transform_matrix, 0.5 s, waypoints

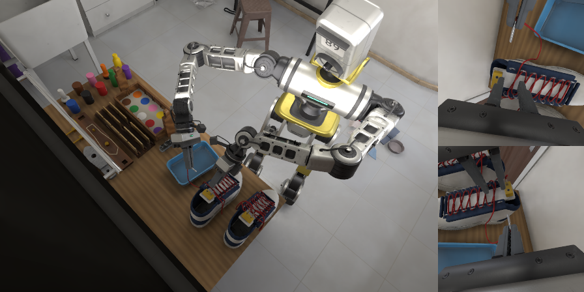R 492 -296 971, 63 50 -60, 75 -19 63, 3. L 499 -185 965, 57 -18 -80, -78 17 -60, 28. Base. Camera 824 -43 1859, -45 -20 -87, -49 87 5
right matrix: -0.201 0.753 0.626 0.492 0.848 -0.187 0.497 -0.296 0.491 0.631 -0.601 0.971; gripper: 0.003
left matrix: -0.243 -0.782 0.574 0.499 -0.969 0.169 -0.181 -0.185 0.044 -0.600 -0.799 0.965; gripper: 0.028
base: 0.000 0.000 0.000

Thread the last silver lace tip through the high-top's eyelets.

right matrix: -0.200 0.772 0.604 0.507 0.847 -0.174 0.502 -0.259 0.493 0.612 -0.619 0.936; gripper: 0.000
left matrix: -0.245 -0.780 0.576 0.501 -0.969 0.168 -0.183 -0.186 0.046 -0.603 -0.796 0.965
